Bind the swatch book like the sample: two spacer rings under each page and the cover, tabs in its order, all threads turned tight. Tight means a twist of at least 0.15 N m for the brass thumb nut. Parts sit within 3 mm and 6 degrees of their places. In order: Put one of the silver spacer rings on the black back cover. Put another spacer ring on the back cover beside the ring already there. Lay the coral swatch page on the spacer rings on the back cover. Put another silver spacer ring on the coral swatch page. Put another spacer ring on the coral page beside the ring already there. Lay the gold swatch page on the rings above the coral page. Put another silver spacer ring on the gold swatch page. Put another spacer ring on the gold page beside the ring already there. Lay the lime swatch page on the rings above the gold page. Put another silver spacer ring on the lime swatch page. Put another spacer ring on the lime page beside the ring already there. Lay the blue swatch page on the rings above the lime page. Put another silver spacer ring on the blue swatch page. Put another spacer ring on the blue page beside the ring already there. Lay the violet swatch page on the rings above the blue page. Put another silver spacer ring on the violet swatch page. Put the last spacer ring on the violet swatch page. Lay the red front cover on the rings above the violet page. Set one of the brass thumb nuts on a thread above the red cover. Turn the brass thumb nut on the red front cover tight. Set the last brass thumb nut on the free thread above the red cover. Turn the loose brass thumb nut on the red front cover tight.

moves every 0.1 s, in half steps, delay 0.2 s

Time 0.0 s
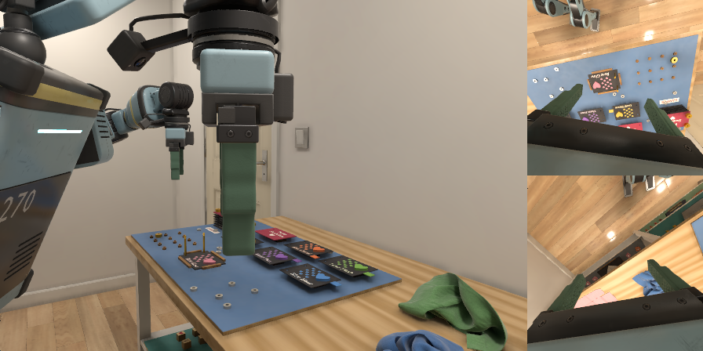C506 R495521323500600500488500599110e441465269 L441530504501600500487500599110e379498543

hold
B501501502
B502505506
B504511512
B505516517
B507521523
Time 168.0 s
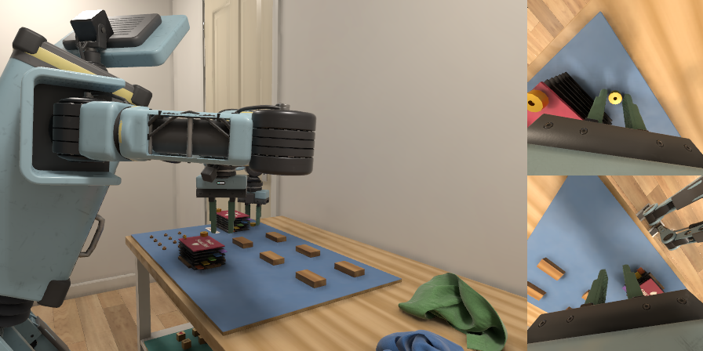C506 R477558460500600500400500498028e508503389 L492585593500600500595501469028e420513571

hold
hold
hold
hold
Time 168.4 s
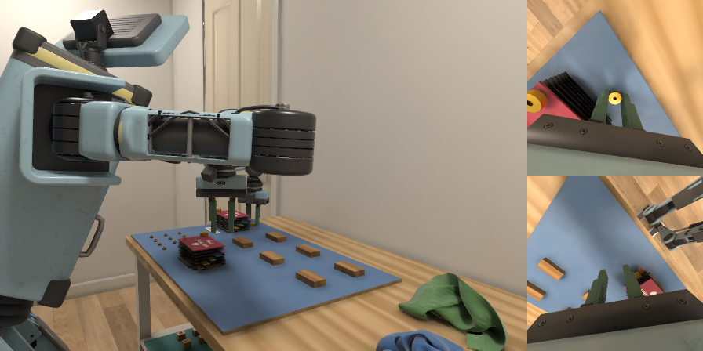C506 R477558460500600500400500498028e508503389 L492585593500600500595501469022e420513571

hold
L500484500501494498500
L500466500501486498500
L499442497498478499500
L495430488498472499500
L486428466498470499500e467448535
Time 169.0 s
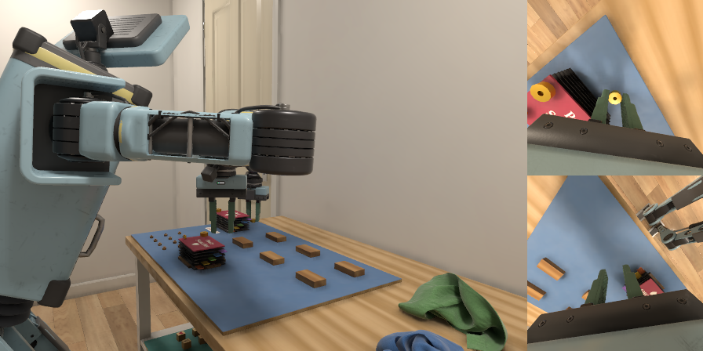C506 R477558460500600500400500498028e508503389 L492578593500600500598500478022e418509574

L473440442500468500500
L463462421499468502500
L458484410497468501500
L458496410498468499500e469484522
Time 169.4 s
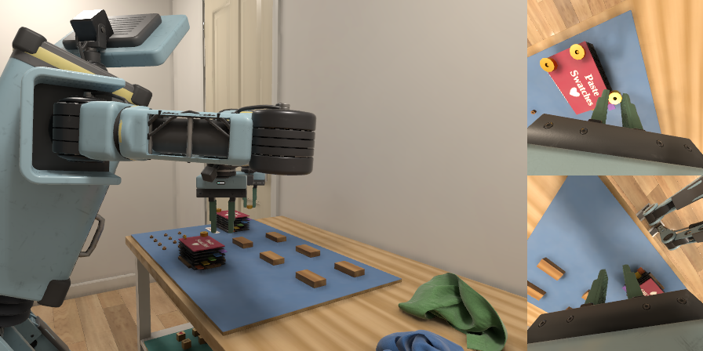C506 R477558460500600500400500498028e508503389 L486565581500600501600500502022e410499582

L457502407498468499500e477486515
L457504407497468501500e484490510
L457504407497466501500
L457504407497466501500
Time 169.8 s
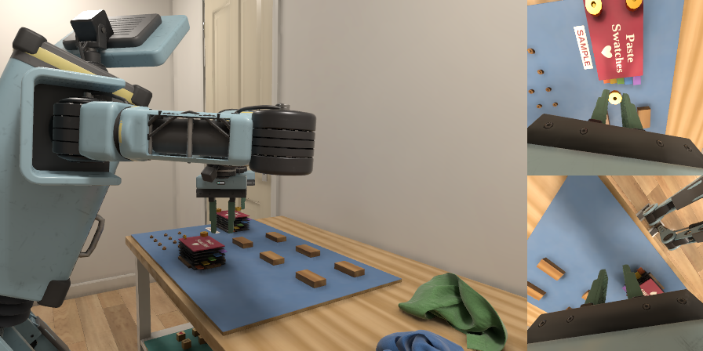C506 R477558460500600500400500498028e508503389 L476564562500600501597499526022e404496585

L458502408498468499500
L458502408500468500500e510492494
L457502407499468502500e517492488
L457502407499468502500e520496487
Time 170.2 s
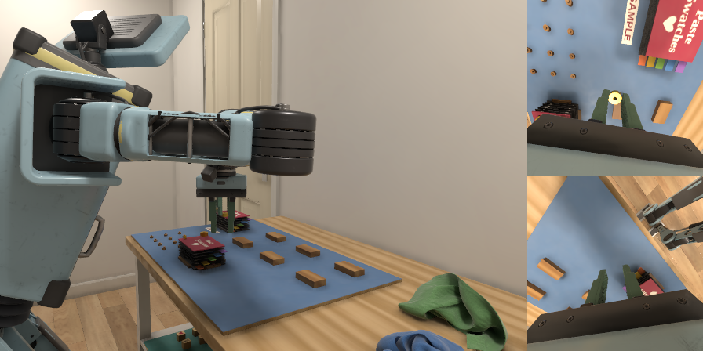C506 R477558460500600500400500498028e508504389 L468565544501600500589499546022e403496586

L457504407497466501500e527498482
L456504409498466499500
L458500410500468500500
L462500419499470502500
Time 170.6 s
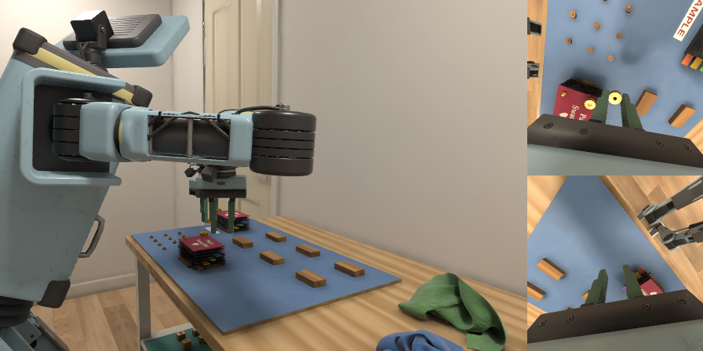C506 R477558460500600499400500498028e508504389 L457566522500600500572500569022e410495581

L465502427497470501500
L474502445498476499500
L483500463500482500500
L490500479500488500500e513494487
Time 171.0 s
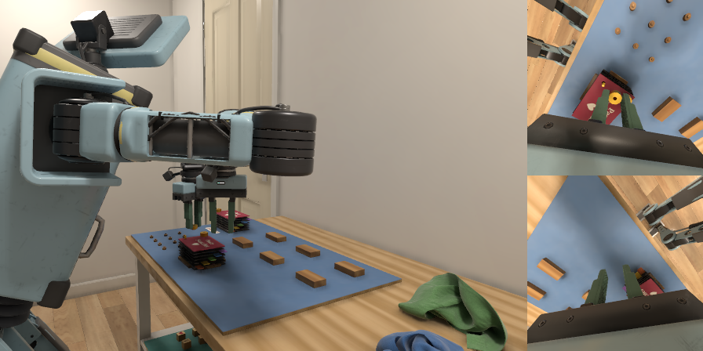C506 R477558460500600500400500498028e508504389 L449566506500600500556500583022e417496575

L495500488
hold
L500500500
hold
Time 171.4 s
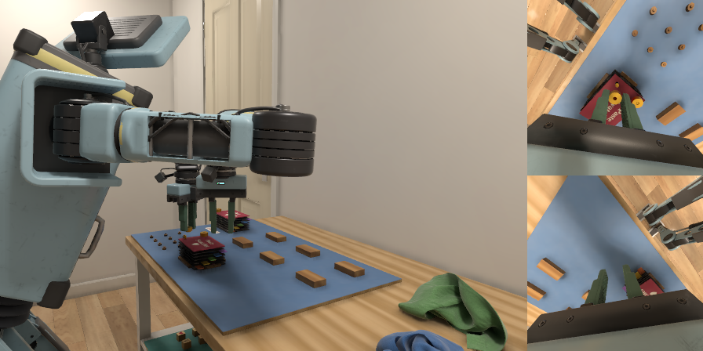C506 R477558460500600500400500498028e508504389 L448566503500600500552500585022e419495573

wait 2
L499500502
L496502504
L493504505
L490506506
L490506506
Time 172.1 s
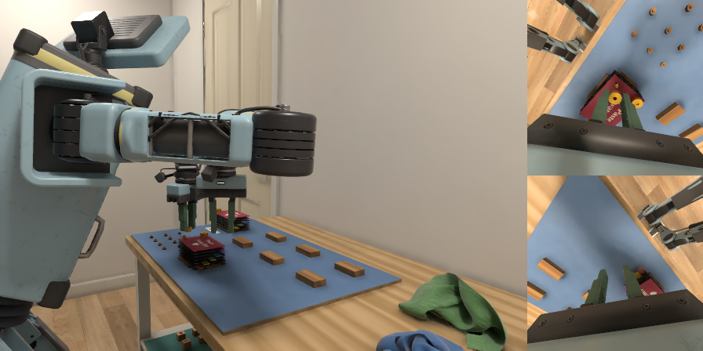C506 R477558460500600500400500498028e508504389 L447566504500600500552500585022e418495574

L493506505
L496508504
L496510503
L499512502
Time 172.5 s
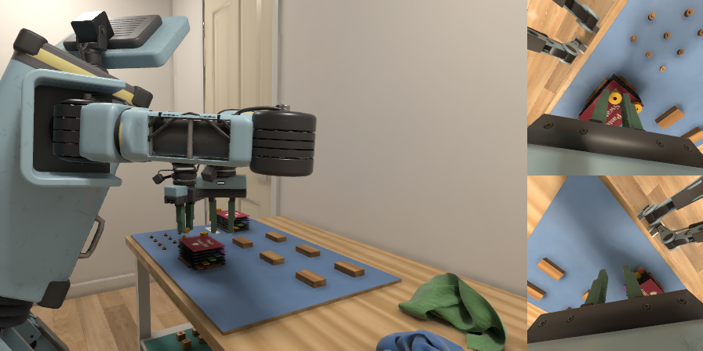C506 R477558460500600500400500498028e508504389 L445568505501600500552500585022e417496575

L500512500
L500510500
L500510500
L500510500
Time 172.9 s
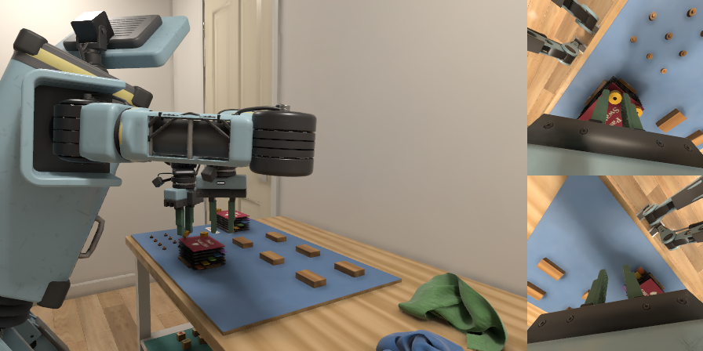C506 R477558460500600500400500498028e508504389 L445570505500600500552500585022e417498575

L500508500
hold
hold
L499508502500534500500
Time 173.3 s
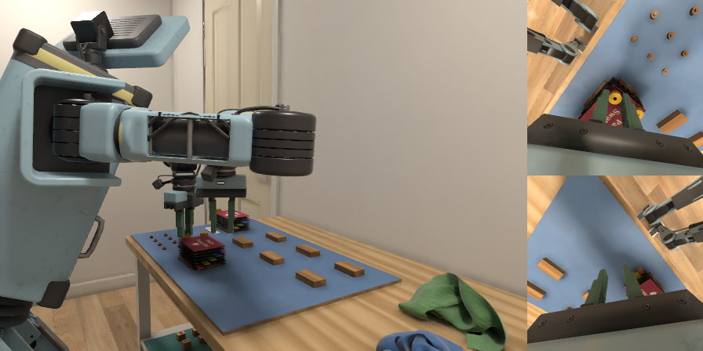C506 R477558460500600500400500498028e508504389 L445571505501600500552500585022e417498575

L499508502500570500500
L498508499502594501500e504490496
L498508499502606501500e505488494
L498508499500612500500e502492496
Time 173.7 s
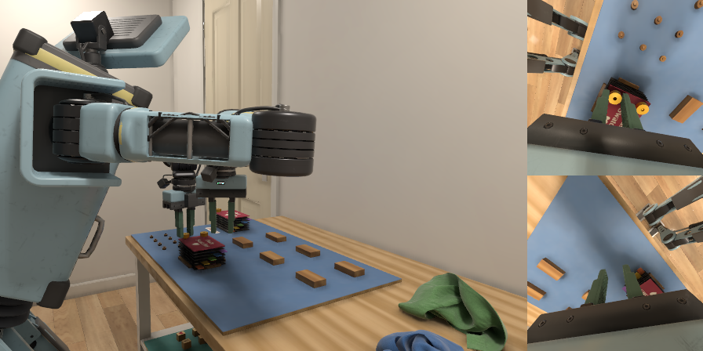C506 R477558460500600500400500498028e508504389 L445571505501600500583500555022e417497575

L498508499500612500500e504492497
L497508501500612500500e504492497
L497508501500610500500e502496496
L497508501502612501500e502496496
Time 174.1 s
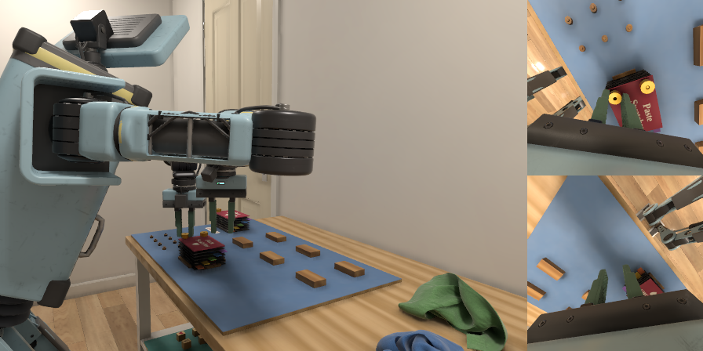C506 R477558460500600499400500498028e508504389 L445571505501600500597499476022e418494575

L497508501502614501500e504494497
L497508501500612500500e502494496
L497508501500610500500
L497508501502612501500
